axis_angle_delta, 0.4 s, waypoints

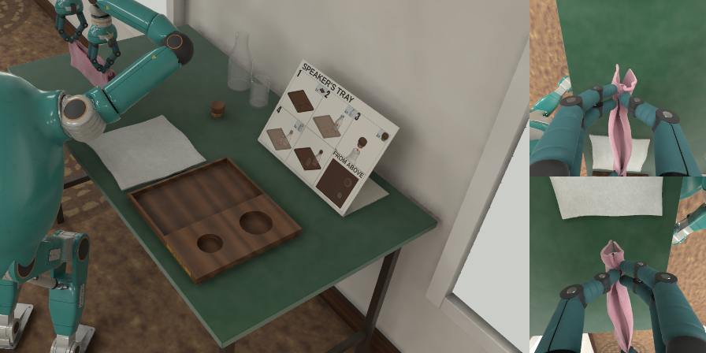R 390 -194 187, -1 1 -100, -69 72 1, 0, tips 0 -6 142, 12 11 145, -12 9 146. L 541 -31 185, -2 2 -100, 69 -72 -2, 2, tips 0 10 143, 12 -9 145, -12 -9 144. Base. Camera -1243 -828 1208, 77 4 -64, 13 -99 9

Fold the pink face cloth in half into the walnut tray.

right position: -0.1 -0.1 0.0; rotation: 0.87 -0.38 0.32 0.2; gripper: 0.0; thumb: 0.0 1.7 -0.9; index: 0.0 -1.7 -0.8; middle: 0.0 -1.6 -0.7
left position: -0.1 -0.1 0.1; rotation: 0.64 -0.77 -0.01 0.1; gripper: 0.0; thumb: 0.0 -1.8 -0.9; index: 0.0 1.7 -0.8; middle: 0.0 1.2 -0.6
base: -4.3 -4.2 -0.1
